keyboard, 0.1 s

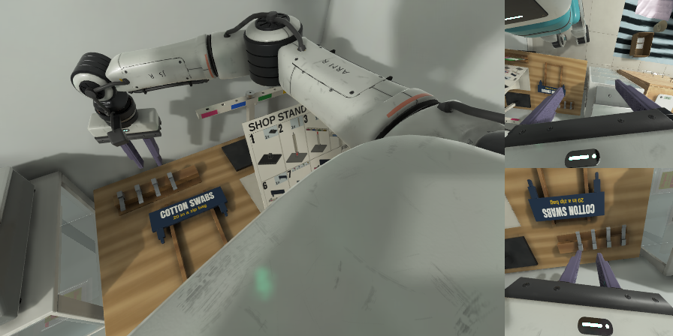R -282 432 390, -7 99 14, -97 -4 -22, 37. L -307 111 -21, 0 100 0, -70 0 -72, 128. Base. Head -46 50. Camera 573, 0 76 65, 100 0 0

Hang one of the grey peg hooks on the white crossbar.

R> a5 f12 s1 q4
